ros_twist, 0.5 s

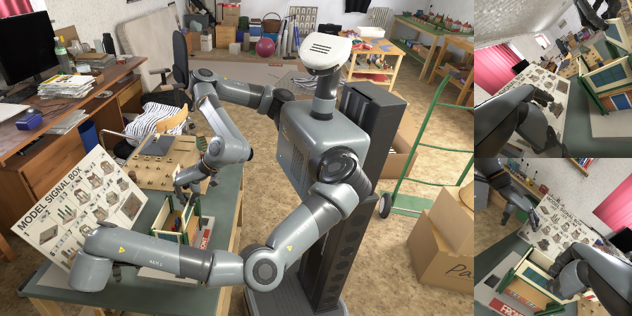R 466 32 230, 3 0 -100, 92 -40 3, 1, tips 16 38 124, 24 55 125, 6 56 124, -13 42 57. L 683 127 154, 3 -27 -96, -13 95 -27, 96, tips 17 13 122, 29 -106 123, 6 -107 125, -18 -107 121. Base. Camera 475 682 829, -20 -80 -57, -97 23 1

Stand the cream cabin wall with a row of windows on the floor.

right_twist: {linear: {x: 0.001, y: 0.001, z: -0.030}, angular: {x: 0.00, y: 0.00, z: 0.00}}
right_gripper: {position: 0.000}
right_thumb: {thumb_x: 0.000, thumb_y: 0.000, thumb_z: 0.000}
right_index: {index_x: 0.000, index_y: 0.000, index_z: 0.000}
right_middle: {middle_x: 0.000, middle_y: 0.000, middle_z: 0.000}
right_ring: {ring_x: 0.000, ring_y: 0.000, ring_z: 0.000}
left_twist: {linear: {x: 0.000, y: 0.000, z: 0.000}, angular: {x: 0.00, y: 0.00, z: 0.00}}
left_gripper: {position: 0.096}
left_thumb: {thumb_x: 0.000, thumb_y: 0.000, thumb_z: 0.000}
left_index: {index_x: 0.000, index_y: 0.000, index_z: 0.000}
left_middle: {middle_x: 0.000, middle_y: 0.000, middle_z: 0.000}
left_ring: {ring_x: 0.000, ring_y: 0.000, ring_z: 0.000}
cmd_vel: {linear: {x: 0.000, y: 0.000}, angular: {z: 0.000}}
